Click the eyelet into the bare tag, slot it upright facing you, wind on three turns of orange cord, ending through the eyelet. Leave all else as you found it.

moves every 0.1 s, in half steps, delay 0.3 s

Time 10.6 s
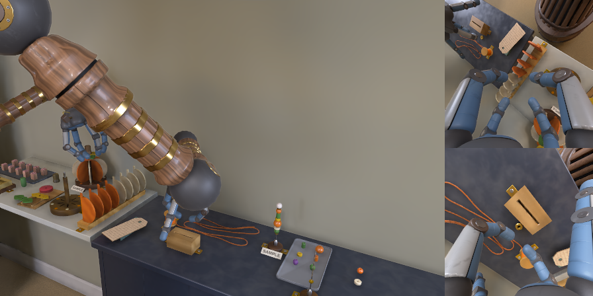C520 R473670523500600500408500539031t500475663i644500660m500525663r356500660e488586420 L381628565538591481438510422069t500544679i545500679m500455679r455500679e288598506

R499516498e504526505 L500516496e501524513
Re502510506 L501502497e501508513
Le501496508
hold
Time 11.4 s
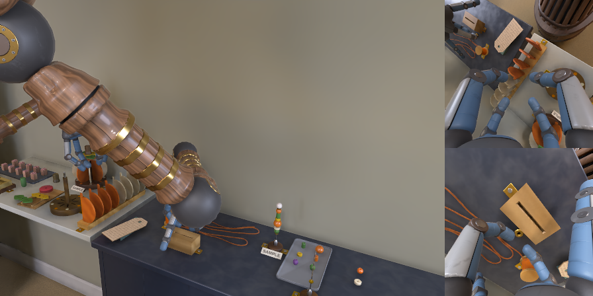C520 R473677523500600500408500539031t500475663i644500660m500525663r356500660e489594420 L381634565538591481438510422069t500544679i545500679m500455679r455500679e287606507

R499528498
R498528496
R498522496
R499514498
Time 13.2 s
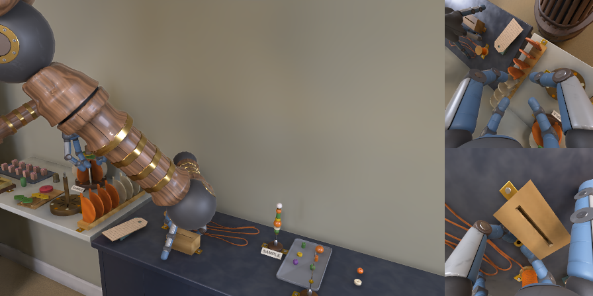C520 R473685523500600500408500538016t500483663i643500661m500519663r357500661e486596421 L381635565538591481438510422069t500544679i545500679m500455679r455500679e287606506

Ri494500505m500494496r506500505
Rt500503498i494500505r507500505
Ri496500503r506500504
Ri496500503r505500504
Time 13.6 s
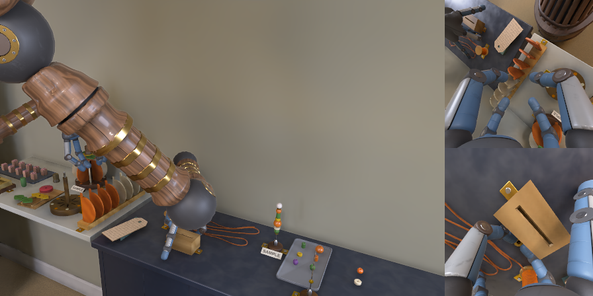C520 R473685523500600500408500538014t500483662i639500664m500517662r360500663e486596421 L381635565538591481438510422069t500544679i545500679m500455679r455500679e287606506

R498502496
R498500496
R497494497
R493484499
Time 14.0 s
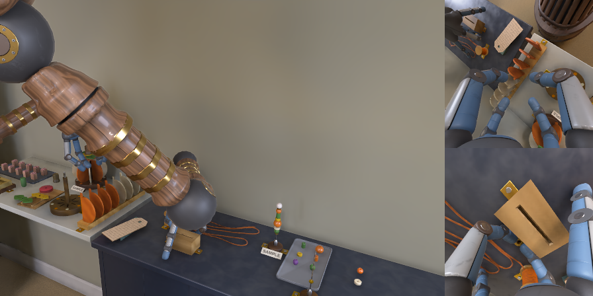C520 R473685523501600501408500538014t500483662i636500666m500517662r365500667e486596420 L381635565538591481438510422069t500544679i545500679m500455679r455500679e287606506

R484472502498496501500i497500502r503500502
R471464508500494500500
R455462512500492500500
R442468516500490500500i498500501r501500501
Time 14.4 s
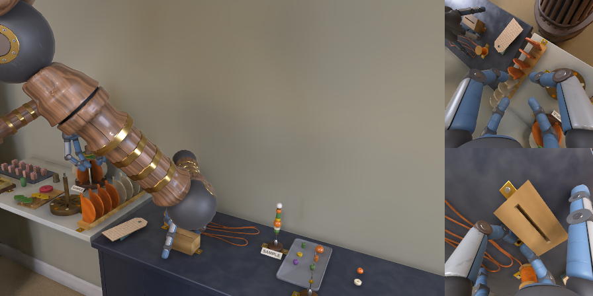C520 R472683523500600500407500538014t500483662i634500668m500517662r366500668e487595421 L381635565538591481438510422069t500544679i545500679m500455679r455500679e287606507

R433474517500490500500r502500501
R430478519500490500500i498500501
R429482521501490502500i497500502r501500500e486492545
R429488521499490503500i496500502r503500501
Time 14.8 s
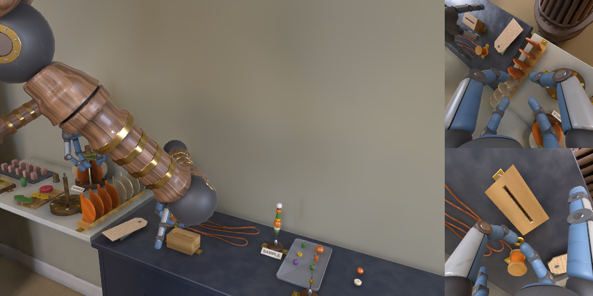C520 R461675527500600500405500532014t500483662i630500670m500517662r368500669e485594426 L381635565538591481438510422069t500544679i545500679m500455679r455500679e287606506

R430494520500488500500r504500502
R430500519500490500500r506500503
R435508516501492502500i497500502r506500503
R447516513503492501500i496500502
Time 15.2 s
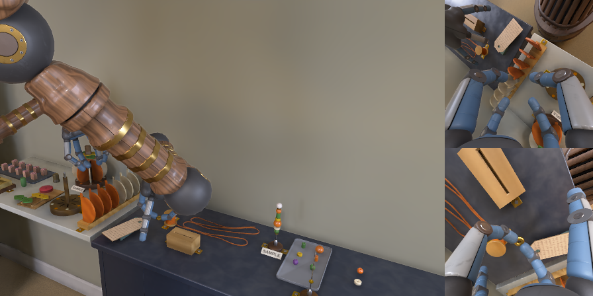C520 R445672532500600499403500524014t500483662i627500672m500517662r372500671e481593436 L381635565538591481438510422069t500544679i545500679m500455679r455500679e287606507

R464518508
R480514504
R492508501500500500500
hold
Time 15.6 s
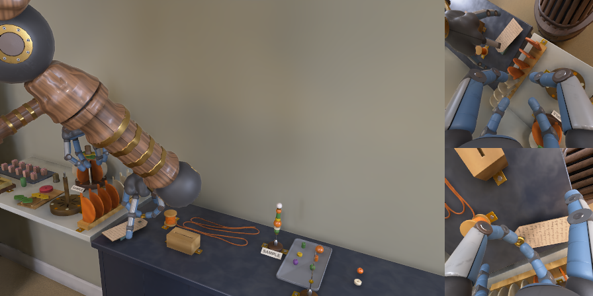C520 R432675536500600500402500517014t500483662i623500674m500517662r378500674e475594442 L381635565538591481438510422069t500544679i545500679m500455679r455500679e287606507

R501500497
hold
hold
hold
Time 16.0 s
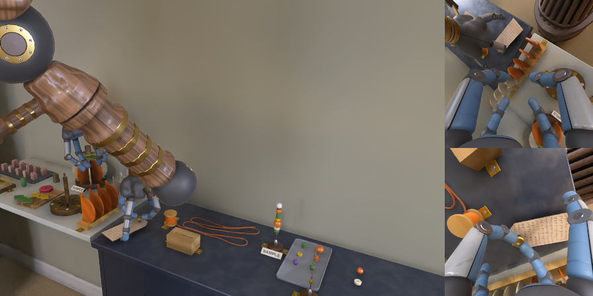C520 R430677536500600499402500517014t500483662i621500675m500517662r378500674e474594443 L381635565538591481438510422069t500544679i545500679m500455679r455500679e287606507

hold
R499500498
R499502498
R501506497
R501510497
R499510498
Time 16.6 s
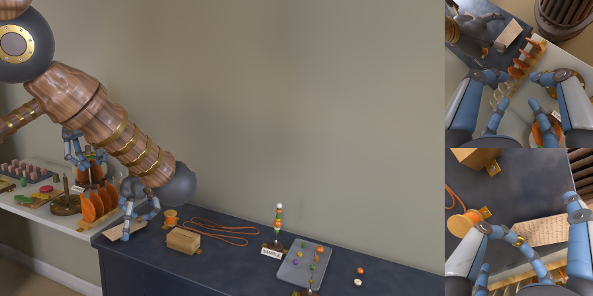C520 R430677536500600500401500517014t500483662i621500675m500517662r378500674e474594443 L381635565538591481438510422069t500544679i545500679m500455679r455500679e287606507

R499506498
R501504497
hold
hold
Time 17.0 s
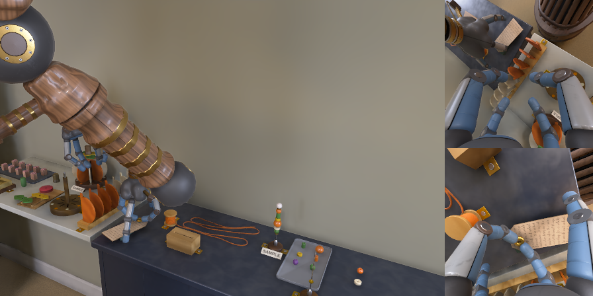C520 R430679536500600499401500517014t500483662i621500675m500517662r378500674e473594443 L381635565538591481438510422069t500544679i545500679m500455679r455500679e287606507

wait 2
Rt500502499m500496498
Rt500501499m500499499
Rt500499500m500501500
Rt500498500m500502500
Rt500497500m500503500
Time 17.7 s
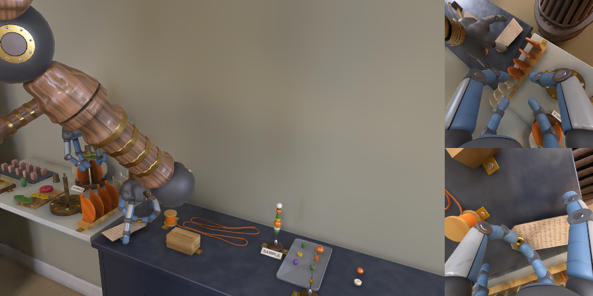C520 R430680536500600500402500517014t500483662i621500675m500517662r378500674e473595443 L381635565538591481438510422069t500544679i545500679m500455679r455500679e287606507

Rt500497500i502500499m500503500r498500499
Rt500494500i513500492m500506500r487500493
Ri516500490r484500490
Ri516500489r484500489
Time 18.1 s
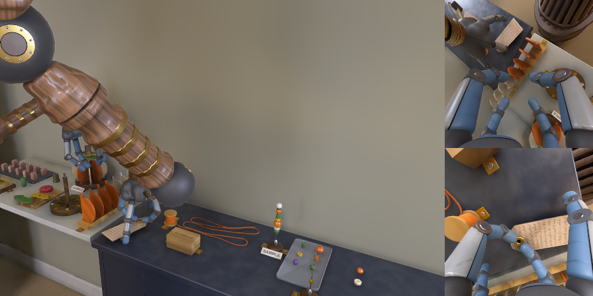C520 R430680536500600500402500517019t500481662i621500675m500519662r378500674e473595443 L381635565538591481438510422069t500544679i545500679m500455679r455500679e287606507

Ri513500490m500502501r487500490
Ri510500492r491500493
Rr494500495
hold
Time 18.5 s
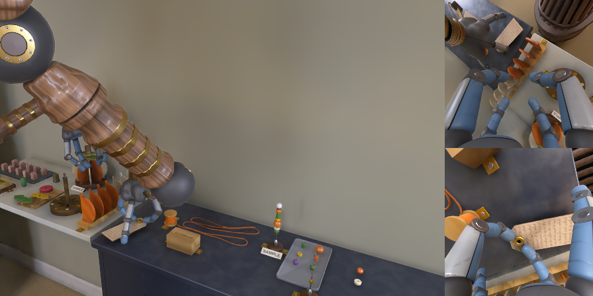C520 R430680536500600500402500517029t500476662i637500665m500524662r362500664e473595443 L381635565538591481438510422069t500544679i545500679m500455679r455500679e287606507

hold
Ri501500499r499500499
hold
hold
hold
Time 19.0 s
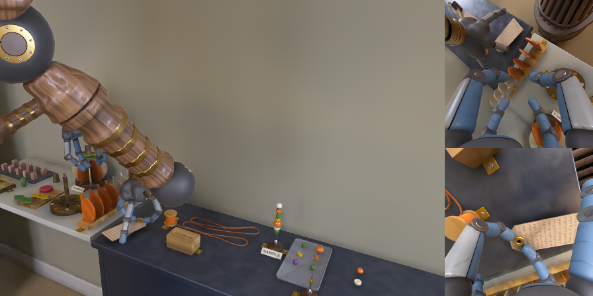C520 R430680536500600500402500517030t500476662i646500657m500525663r354500658e473595443 L381635565538591481438510422069t500544679i545500679m500455679r455500679e287606507

R502492495 L507494491501502502500
R504482494 L518490482502502506500e496486521
R516468491501504502500 L535492466507500512500e488472540
R530456483499508503500 L552500452510500520500e493464555
R549452471498514501500 L562514441512500523500e511458567
R567454463496520502500 L567526437513500525500e532460567
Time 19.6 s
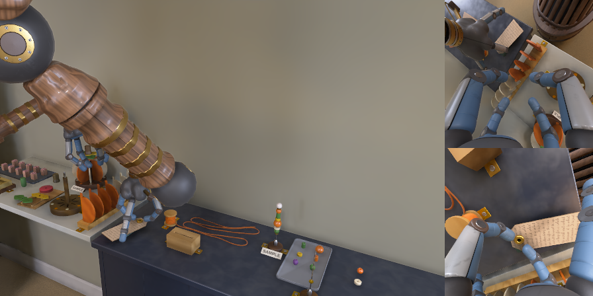C520 R431677536500600500402500518030t500476662i646500657m500525663r354500658e474594442 L384634563535592482437509423069t500544679i545500679m500455679r455500679e287605508

R577458457496524502500 L567534437513500527500e560476555
R583462454496526502500e536496452 L567538437513500527500e574476553
R583466454494524502500 L564544441511502521500e575472551
R583468454494524502500 L559548445509502516500e575486529
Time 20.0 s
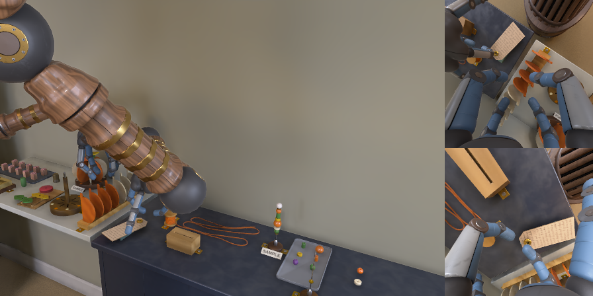C520 R445666528498600499405499532030t500476662i646500657m500525663r354500658e482594431 L399639549514599493436503423069t500544679i545500679m500455679r455500679e293596524

R581470455494524502500 L556552446504500509500e570508501
R581470455496524502500 L552554448502500504500e557518487
R581472455496524500500 L546560455e546518481
R581474455494522500500 L539564460e536518478
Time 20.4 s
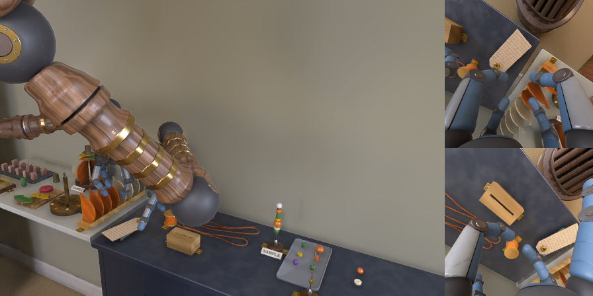C520 R463659519496600496413498550030t500476662i646500657m500525663r354500658e489594419 L412651537500600499436499424069t500544679i545500679m500455679r455500679e309594530

R575474458494518500500 L529560471e526516480
R569478463496516500500 L518552482e517514484
R549484473 L509536490e509510490
R529490481 L502520495
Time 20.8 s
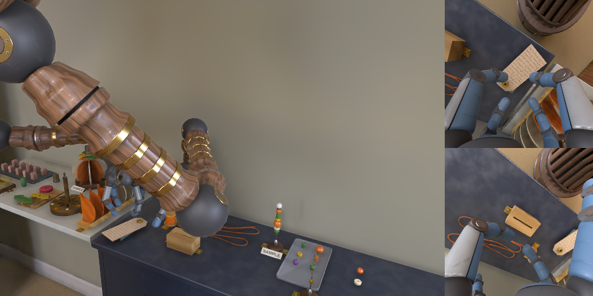C520 R482653509494600494423499564030t500476662i646500657m500525663r354500658e493593409 L421665529499600499435499424069t500544679i545500679m500455679r455500679e318597526

R511494491
R501496497499502498500
hold
R497498499500500500500 L497500499
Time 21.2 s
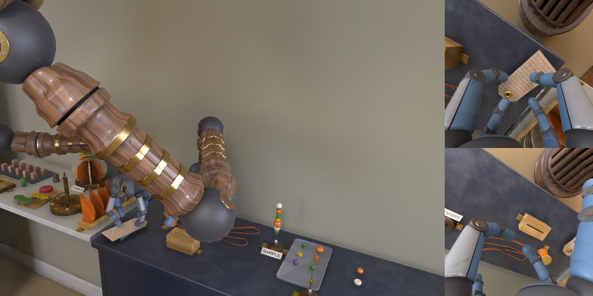C520 R490651505494600494425500567030t500476662i646500657m500525663r354500658e495592405 L423670527499600499435499424069t500544679i545500679m500455679r455500679e319599524

hold
hold
hold
hold
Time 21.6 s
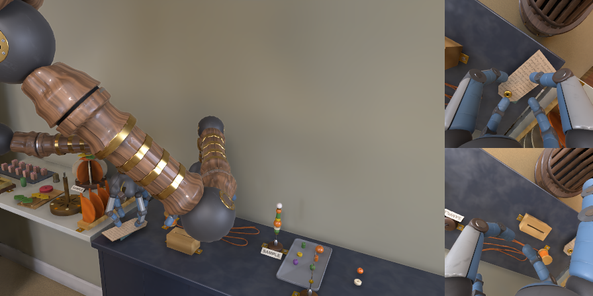C520 R490651505494600494426500567030t500476662i646500657m500525663r354500658e495592405 L423670527500600499435499424069t500544679i545500679m500455679r455500679e319599524

R496498500
L496498500
R496498500
hold
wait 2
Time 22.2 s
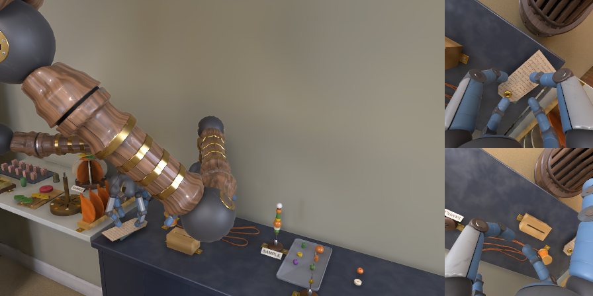C520 R489651505494600494426500567030t500476662i646500657m500525663r354500658e495592405 L423670527500600499435499424069t500544679i545500679m500455679r455500679e319599524

Rt500494501m500506500 L497502499
Rt500489503m500511503 L497506499
Rt500487508m500516510 L497510499
Rt500483515m500518515 L497514499
Rt500482513m500519512 L497516499
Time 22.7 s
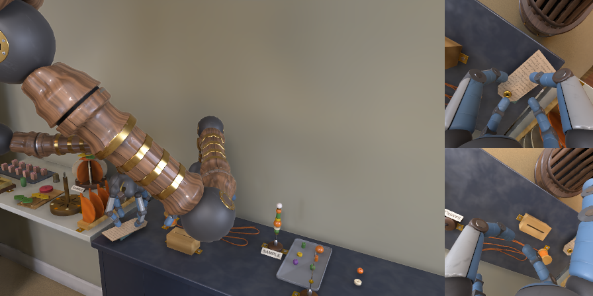C520 R489650505494600494426500567035t500473663i646500657m500527663r354500658e495592405 L423671527500600499435499424069t500544679i545500679m500455679r455500679e319599524

Rt500485508m500514507 L498514501
Rt500490503 L498512501
Rt500496500 L497514497
R498500501 L497518497
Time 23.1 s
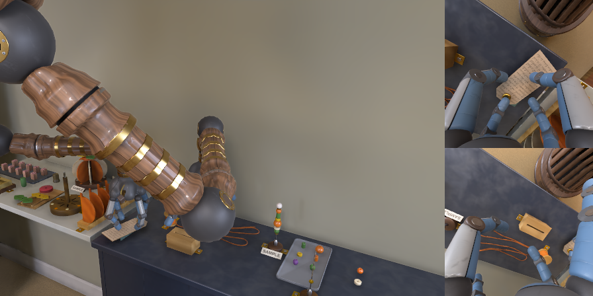C520 R489650505494600494426500567077t500452678i646500657m500548678r354500658e495592405 L423674528500600499435499424069t500544679i545500679m500456678r455500679e319600523

L497520497m500497502
L495522498m501496504
L494524496m501495505
L494526496m501494505
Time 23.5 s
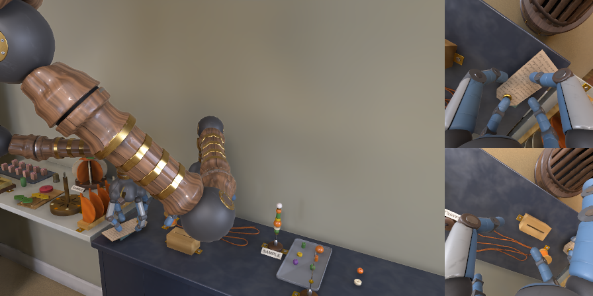C520 R489651505494600494426500567088t500446679i646500657m500554679r354500658e495592406 L423675528501600501435501424066t500544679i545500679m499458676r455500679e318601522

L494528496m501493506
Lt500501500m501492506
Lm501491507
Lm501490507
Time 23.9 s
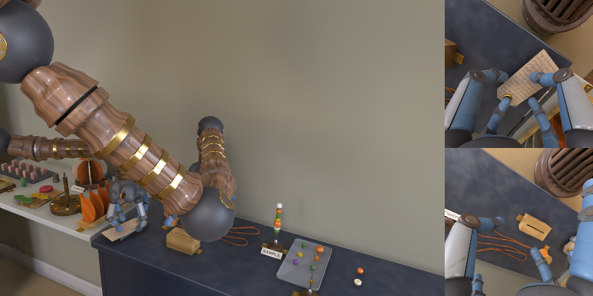C520 R489651505494600494426500567088t500446679i646500657m500554679r354500658e495592406 L423676528502600502435502424066t500544679i545500679m499459676r455500679e318601522

Lm502489507
Lm502487507
L493530494m502486508
hold
L494532496t500499501m502485509
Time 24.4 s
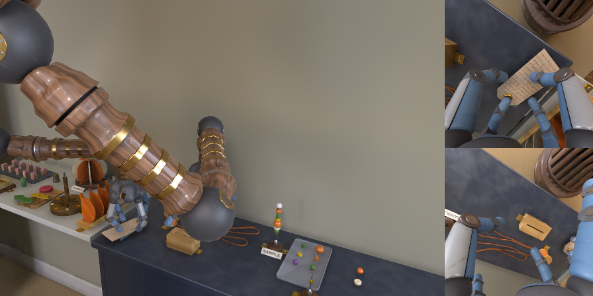C520 R489651505494600494426500567088t500446679i646500657m500554679r354500658e495592406 L423675528502600502435503424066t500545678i545500679m499459676r455500679e318601522

L494534496m502483509
L494536496m502482509
Lm502481508
L494538496m502480508
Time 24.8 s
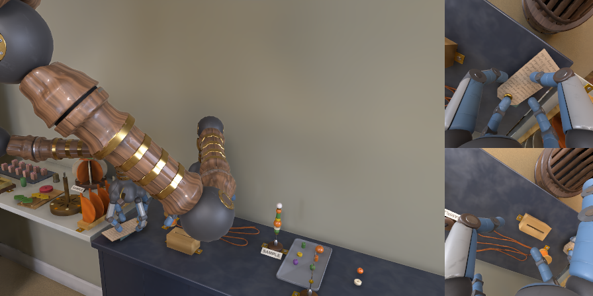C520 R489651505494600494426500567088t500446679i646500657m500554679r354500658e495592406 L423675528503600503436504424066t500545679i545500679m499460677r455500679e318601522

Lm503479508
Lm503478508
Lt500499500m503477508
Lm503476508
L494534496m503475508
R496498502 L494528496
R489500505 L494516496m503474508e513494505
R477502512 L494504496m503473507e513490510
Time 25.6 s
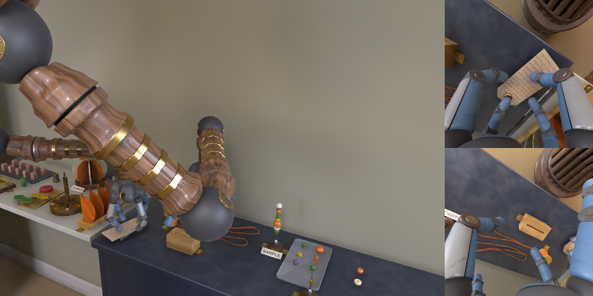C520 R489651505494600494426500567088t500446679i646500657m500554679r354500658e495592406 L423675528503600503436504424066t500545679i545500679m499459677r455500679e317601522

R455506521 L496490500e511490511
R434510530 L494476502m502478504e509490511
R423512534 L486456508t500501500m500496500e498486516
R418512537 L476440515m498514497e486484519
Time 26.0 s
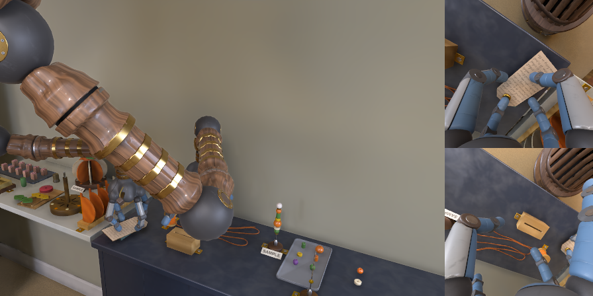C520 R484652508494600494426500567088t500446679i646500657m500554679r354500658e494593409 L423674528501600501435502424083t500544679i545500679m502442684r455500679e318600523

R416514537 L464430522m498520495e476482521
R417518539 L456428529m498517495e468478522
R417520539 L450430536e462478523
R417520539 L446430542499500498500e454478519
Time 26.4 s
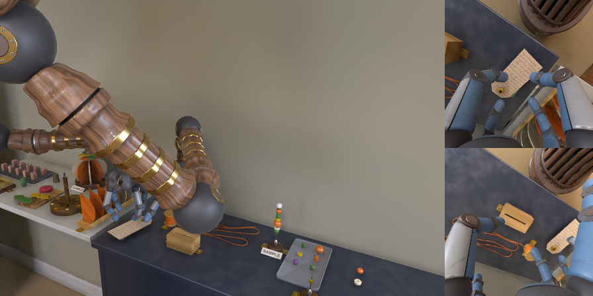C520 R467655516494600493426500567088t500446679i646500657m500554679r354500658e488595418 L418662531500600500435500424079t500545679i545500679m501446682r455500679e314597526

R419522538 L441432544494498492500e439484510
R419524538 L438436543491498484500m500501500e426488499
R421528535 L436440544489500479500
R427530533 L432442546485502474500
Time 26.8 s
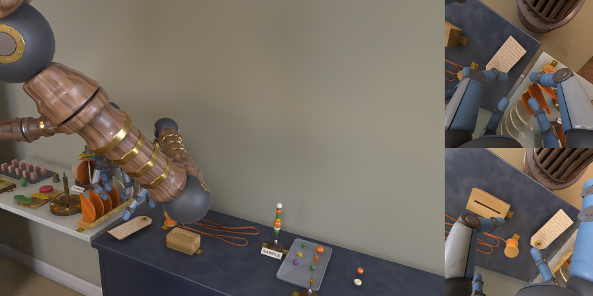C520 R449659525494600493426500567088t500446679i646500657m500554679r354500658e481596430 L407646540504600498436501423071t500545679i545500679m500454679r455500679e302593529

R440532527 L433450547483500470500
R455530521 L433460547486500471500
R474524511 L441480544488500477500
R488514503 L449500539490500482500e460504471
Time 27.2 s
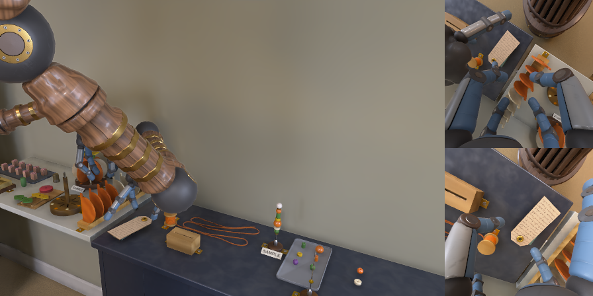C520 R432666533494600493426501567088t500446679i646500657m500554679r354500658e473596440 L392633550524596488436506423070t500545679i545500679m500455679r455500679e282593523

R497506499 L467512525494500490500e477502481
L483516511e492502490
L494512500500500500500e499502498
Le501500502
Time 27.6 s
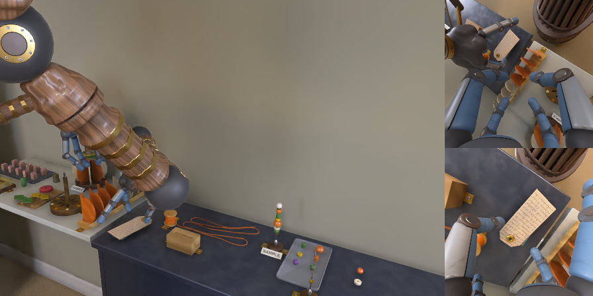C520 R428670535494600493426500567088t500446679i646500657m500554679r354500658e470597442 L382631559538591481437510423070t500545679i545500679m500455679r455500679e272595515

hold
L501498497
hold
hold
R503500497 L503498497
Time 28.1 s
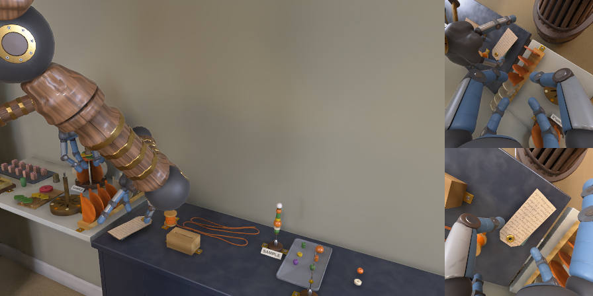C520 R428670535494600494426500567088t500446679i646500657m500554679r354500658e470597442 L381633559538591481437510423070t500545679i545500679m500455679r455500679e272595514

L505498496
R503500497
hold
R501498497
hold
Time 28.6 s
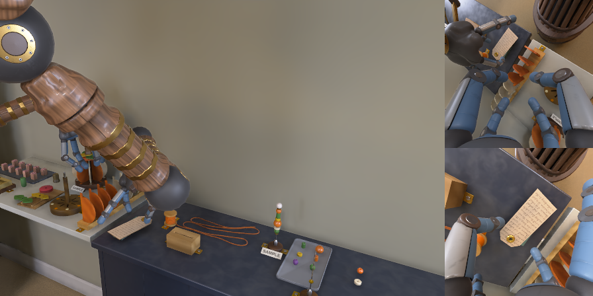C520 R429670535494600494426500567088t500446679i646500657m500554679r354500658e470597442 L381633559538591481437510423070t500545679i545500679m500455679r455500679e272595514

R502500499500498500500
R503504501500494500500
R507510506500490500500
R509516511500486500500
R510520513500484500500
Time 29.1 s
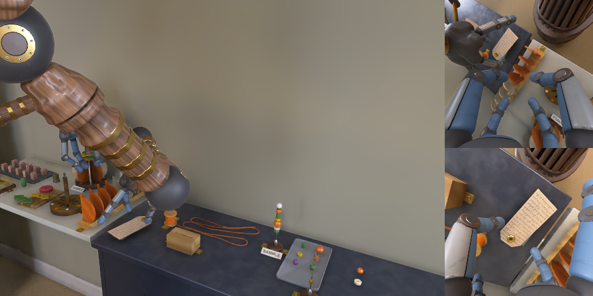C520 R429671535494600493425500566088t500446679i646500657m500554679r354500658e470597442 L381633559538591481437510423070t500545679i545500679m500455679r455500679e272595514

R508520510500488500500
R507518506502492499500
R504516500
R501512497
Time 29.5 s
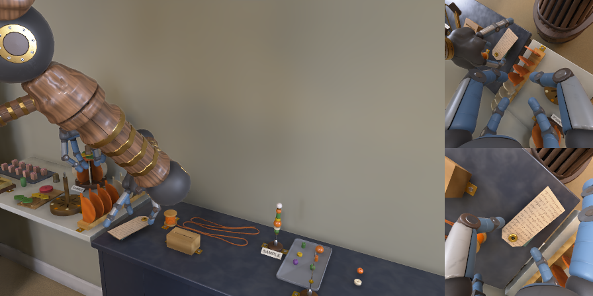C520 R431675538495600492418501558088t500446679i646500657m500554679r354500658e470594446 L381633559538591481437510423070t500545679i545500679m500455679r455500679e272595514

R498508496501500502500
R501504497
R501500497
hold
